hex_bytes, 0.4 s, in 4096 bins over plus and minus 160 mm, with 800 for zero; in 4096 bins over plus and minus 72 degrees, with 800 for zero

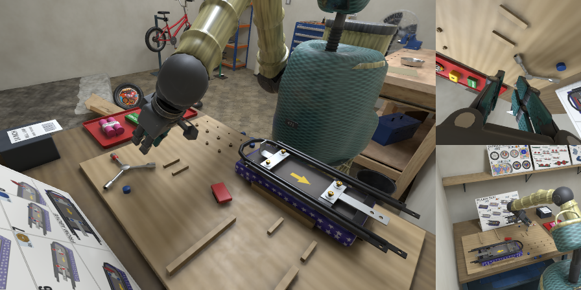R -162 314 474, -47 80 38, -55 7 -83, 26. Camera 415, 3 56 83, 100 -5 0

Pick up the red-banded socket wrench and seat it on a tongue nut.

6B399FA1387375C90DC3A
